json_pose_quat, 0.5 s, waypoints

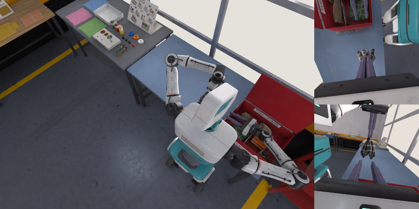R 347 -36 213, 3 98 -18, 100 -3 0, 36. L 355 145 308, 0 0 -100, -100 3 0, 3. Base. Camera -379 -138 1489, 30 39 -87, 69 -72 -8
{"right": {"position": [0.347, -0.036, 0.213], "rotation": [0.447, -0.550, -0.535, -0.460], "gripper": 0.036}, "left": {"position": [0.355, 0.145, 0.308], "rotation": [0.002, 0.696, -0.718, 0.000], "gripper": 0.003}, "base": [0.000, 0.000, 0.000]}

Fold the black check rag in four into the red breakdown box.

{"right": {"position": [0.352, -0.007, 0.202], "rotation": [0.439, -0.558, -0.542, -0.450], "gripper": 0.076}, "left": {"gripper": 0.005}}
